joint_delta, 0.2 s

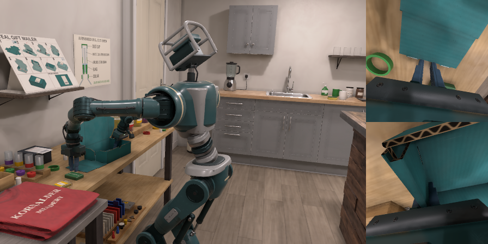R joints 74 28 -94 85 57 -66 -118, 564 -114 19, 37 1 -93, -6 100 -1, 9. L joints 90 40 -117 80 96 -65 -44, 517 269 13, -2 2 -100, -99 -13 2, 17. Torso joints 346. Base. Camera -606 1353 574, 43 -88 -20, -89 -45 4

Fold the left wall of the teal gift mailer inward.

R496495499494503503500491 L484460526413575425407500 B500500500
